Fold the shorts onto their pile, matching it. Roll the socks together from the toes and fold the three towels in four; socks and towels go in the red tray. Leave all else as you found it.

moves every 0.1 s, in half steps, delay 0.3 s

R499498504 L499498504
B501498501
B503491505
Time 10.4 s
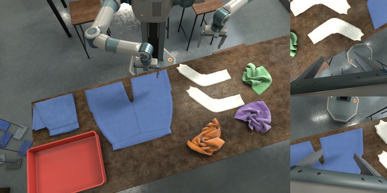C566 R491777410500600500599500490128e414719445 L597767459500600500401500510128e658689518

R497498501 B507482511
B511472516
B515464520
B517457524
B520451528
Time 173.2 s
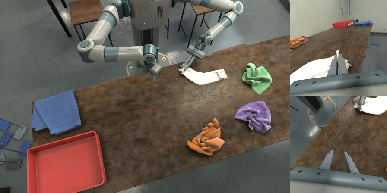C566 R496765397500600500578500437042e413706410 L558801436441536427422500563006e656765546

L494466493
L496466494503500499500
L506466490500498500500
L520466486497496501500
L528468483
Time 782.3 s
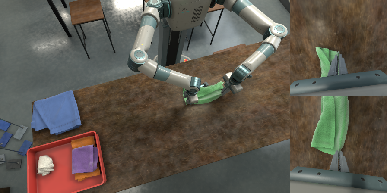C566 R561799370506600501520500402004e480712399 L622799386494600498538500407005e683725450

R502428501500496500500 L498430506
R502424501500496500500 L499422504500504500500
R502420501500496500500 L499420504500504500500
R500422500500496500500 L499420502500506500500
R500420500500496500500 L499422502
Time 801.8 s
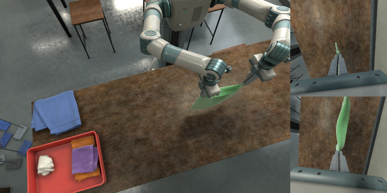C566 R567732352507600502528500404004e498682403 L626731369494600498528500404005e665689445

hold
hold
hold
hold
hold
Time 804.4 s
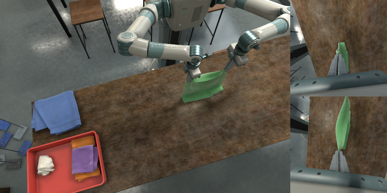C566 R556759391507600502528500404004e468690407 L615759408494600497528499404005e689702457

R487560551 L486560553e511530504
R490550543 L488550542
R494530528 L493530529
L497512514
R499502504
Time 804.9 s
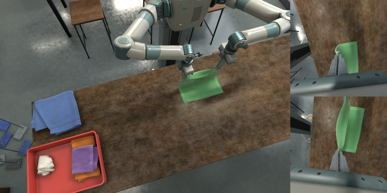C566 R552776406507600502528500404004e463697407 L610776423494600498528500404005e692711459

Re504494500
hold
hold
hold
hold
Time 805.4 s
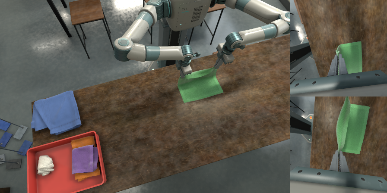C566 R551780409507600502528500404004e462699407 L610780426493600498528500404005e693713459

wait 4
R505500493 L504500491
R506502483 L508502479
R509504476 L512504470
R511506472 L512506468
R514510465496498500500 L514512463498500499500
R515514454494500500500 L515516454494500498500
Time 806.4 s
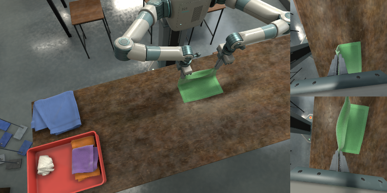C566 R551780407507600502528500404004e463699406 L610780424493600498528500404005e693713459

R516520448494500498500 L516520448
R516522448494500498500 L516522446492500499500
R512526451493498497500 L515526450
R513530456 L513530456492500499500
R511534459493500497500e516518491 L511532459
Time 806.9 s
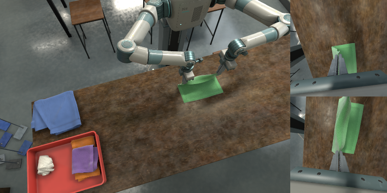C566 R554783398507600501528499404004e466701405 L613783415494600497528499404005e692716457

R513534462 L511532461493500497500
R509532465492500499500 L511534466493500497500
R510532469 L509532471493500497500
R508532473492500499500 L508532473492500499500
R509532478 L507532477
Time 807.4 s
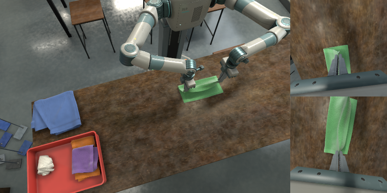C566 R557790388508600497528494404004e469705403 L616790404495600493528494404005e691720456

R506528485494500498500 L506530485
R502526494 L503526493e495508496
R501522498 L501522498498500499500e495506496
R499520502 L499520502e498512499
R499514502 L499512502
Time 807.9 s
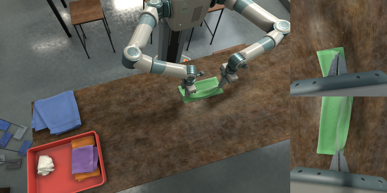C566 R559798381509599493528490404004e472710401 L618798398496599489528490404005e690725455

L501506503
hold
hold
hold
hold
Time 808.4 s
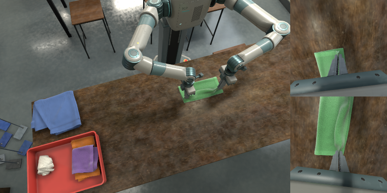C566 R559802381509599492528490404004e472712401 L618802397496599488528490405005e689726455

hold
R499496502 L499496502
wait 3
R500502506 L500504504
R498508510500500500512 L499508508500500500512
R499508508 L500508506
R499502502500500500515 L499502502500500500515
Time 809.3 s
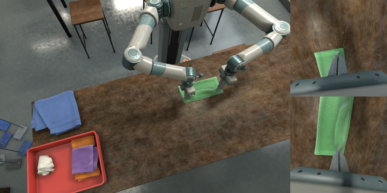C566 R559802381509599492528490404004e472712401 L618802397496599488528490405005e689726455

R501496498 L501496498
R501490496 L501490498
R502476501 L504476501
R501460503500500500504 L505462504498500499504
R500450504 L506452507
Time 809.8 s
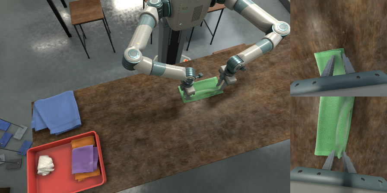C566 R559803381510599492528490404032e472712401 L618803398496599488528490405032e689727455

R500452504 L506452507
R498468506 L504466506
hold
hold
hold
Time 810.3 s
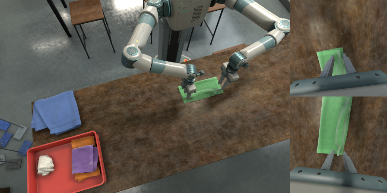C566 R559795381510599492528490404036e471709401 L619795398496599488528489405036e691723456

R509494505499486502503 L510488508502500501503
R515490512500474504505 L518478515504500500500
R520486514502466507500 L527470519506500500500
R520486516502464507500 L528468522506500500500
R520486514502462505500e531490493 L529468520506500500500
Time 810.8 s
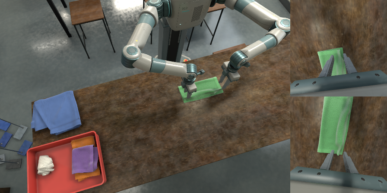C566 R559794382509599492529490405039e471708401 L620793398496599488528490405039e691722456

R520488514502462505505 L526468521506500500503
R518486514502464507500 L526468521506500500500
R520486516502464507500 L526470521504500500500
R520486514502464507500 L526468521505500498500
R520486514504464506504 L528468522507500498500
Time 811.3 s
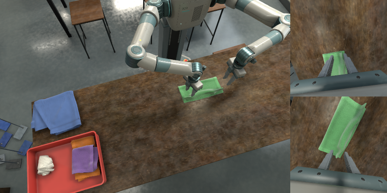C566 R564791385506600496558494419046e477705400 L626786403496600493528495404042e695718460

R518486514504464506500 L526468521
R518488514502464505500 L526470521506500500503
R520494516500462504500 L526472521504500500500
R523500518499462502504 L526472521503500499500
R526506516500460500500 L526474523
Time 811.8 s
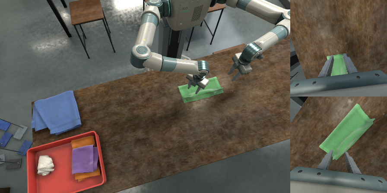C566 R569788387501600500579499438050e484704399 L632779407496600497528498404042e699714464

R526506516500460500500e532502495 L526474523501500498500
R524506516500460500500e532504495 L526474523
R526506516500462500503 L526474521501500498503
R524506516500462500500 L528474522501500498500
R526506516500462500500 L526476523e512484520
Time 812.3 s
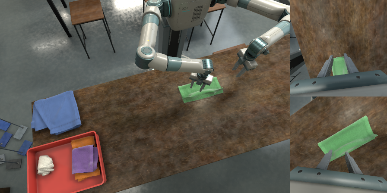C566 R574789391500600500594500465054e490704397 L639774412497600499528500404045e703712469

R524506516500460500500 L526476523501500498500
R526506516500460500504 L526474523
R526506516500460500500 L526474523501500498500
R526506516500462500500 L526474523501500496503
R524506516500462500500 L524476520
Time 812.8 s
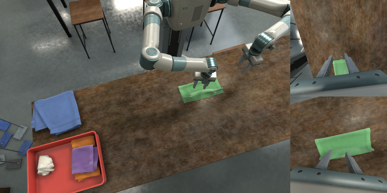C566 R580791394500600500600500495061e496706397 L645768416498600499528500404048e707708475

R521506517500464500500 L523476519
R513504511499474497500 L516482515
R506502507
hold
R497498501500500500500
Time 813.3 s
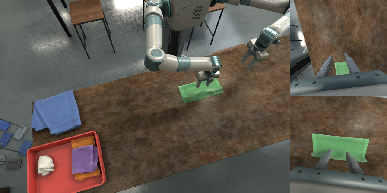C566 R586792397499600500597501525061e502708396 L651763420500600500528500404051e710706481

R497498501
hold
hold
hold
hold
L495498502
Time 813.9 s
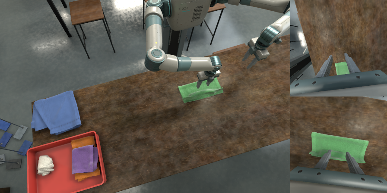C566 R587793397500600500596500528061e503708396 L652763421500600500528500404051e710705482

R496498500
hold
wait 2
R498518506
R497538507
R496552509e510526497
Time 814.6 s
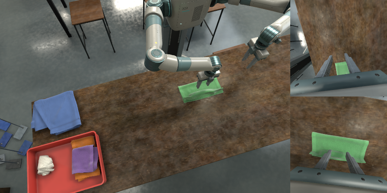C566 R586793397500600500596500528061e503708396 L651763421500600500528500404051e710705481

R497552507e510528497
R498544506 L497498501
R499534504
R497526503
R497524503
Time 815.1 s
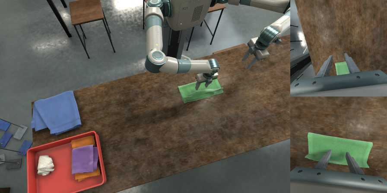C566 R586802398500600500596500528061e504712396 L651763421500600500528500404051e710705481

R497524501
R499522502
R497516501
hold
R497508501
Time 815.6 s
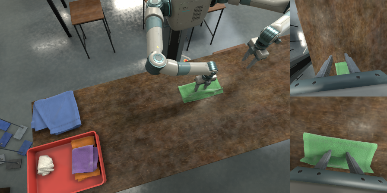C566 R586808399500600500596500528061e504717395 L651763421500600500528500404051e710705481

hold
hold
R497508501500500500490
hold
hold
R497506501
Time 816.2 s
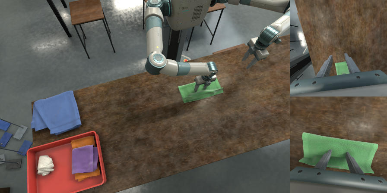C566 R586809399500600500596500528059e504717395 L651763421500600500528500404051e710705481

R497506501500500500490
hold
hold
hold
R497506501500500500490
hold
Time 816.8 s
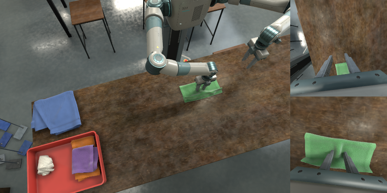C566 R586809399500600500596500528041e504717395 L651763421500600500528500404051e710705481

R496506500502500501497
hold
R496506500499500502490
hold
R497504503
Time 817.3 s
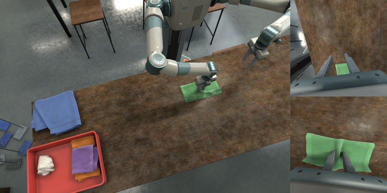C566 R586808399500600500596500528030e504717395 L651763421500600500528500404051e710705481

hold
R497504503500500500490
hold
hold
hold
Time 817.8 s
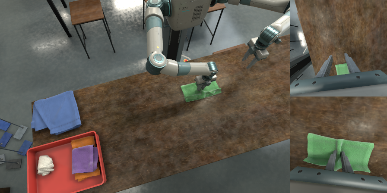C566 R586808399500600499596500528014e505717395 L651763421500600500528500404051e710705481

R497504501502500501493
R497504501502500501493
R497504503500500500494
R497504503500502500494
R497506503500502500494
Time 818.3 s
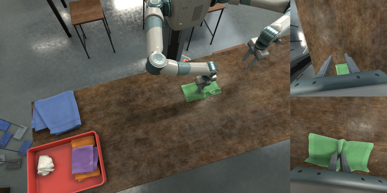C566 R586808399500600500596500528012e505717395 L651763421500600500528500404051e710705481

hold
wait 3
R495488502
R495472502
R497458501
R497452501
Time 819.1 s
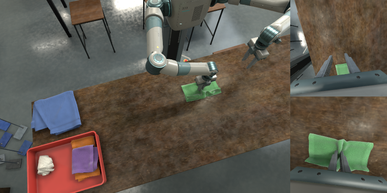C566 R586808399500600500596500528011e504717395 L651763421500600500528500404051e710705481

R499450502
R499450502
R499452502
R497450501
R497452501e499470504
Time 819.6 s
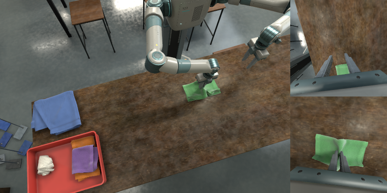C566 R586799399500600500596500528009e503712395 L651763421500600500528500404051e710705481

R497450501
R497448501500502500500
R497446501500506500500
R496444499500508500500
R496444499500508500500
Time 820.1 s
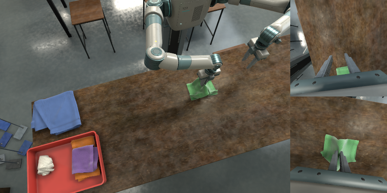C566 R586788398500600500596500528009e503706396 L651763421500600500528500404051e710705481

R496442500500508500500
R496444500500508500500
R496444500500510500500
R494444498500512500500e499468508
R486448486500520500500e490470509
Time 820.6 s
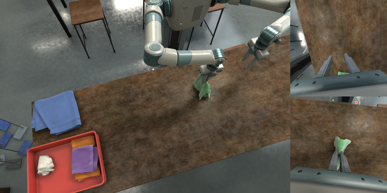C566 R586776398500600500597500522009e501699398 L651763421500600500528500404051e710705481

R476452474500530500500e479472509
R466456466500538500500
R463456462500542500500
R464458460500542500500
R466458461500542500500
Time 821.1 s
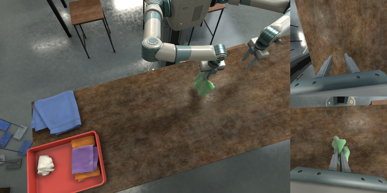C566 R583764395500600500600500507009e499692400 L651763421500600500528500404051e710705481

R466458461499540502500
R467456464499540502500
R465456463497540501500
R465456463498542499500
R465458463500542500500
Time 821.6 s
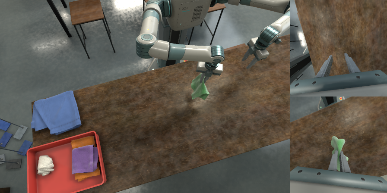C566 R576755386500600500597500475010e492687402 L651763421500600500528500404051e710705481

R467458464500538500500
R477472476500526500500
hold
hold
hold
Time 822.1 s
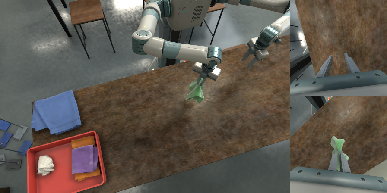C566 R568746377500600500585500447010e488683404 L651763421500600500528500404051e710705481

hold
hold
hold
hold
hold
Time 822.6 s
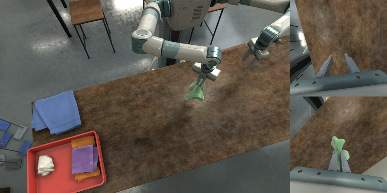C566 R568745376500600500583500444010e487682404 L651763421500600500528500404051e710705481

hold
hold
hold
hold
hold
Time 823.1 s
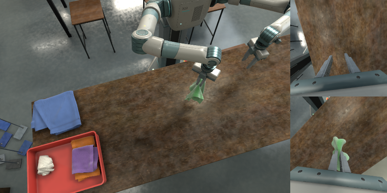C566 R568745376500600500583500445010e487682404 L651763421500600500528500404051e710705481

hold
hold
hold
hold
hold
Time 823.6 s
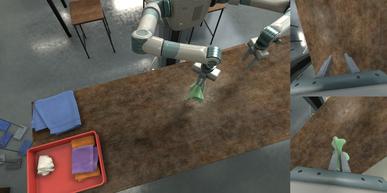C566 R568745376500600500583500445010e487682404 L651763421500600500528500404051e710705481

hold
hold
hold
hold
hold
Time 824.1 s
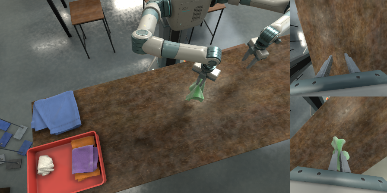C566 R568745376500600500583500445010e487682404 L651763421500600500528500404051e710705481

hold
hold
hold
hold
hold
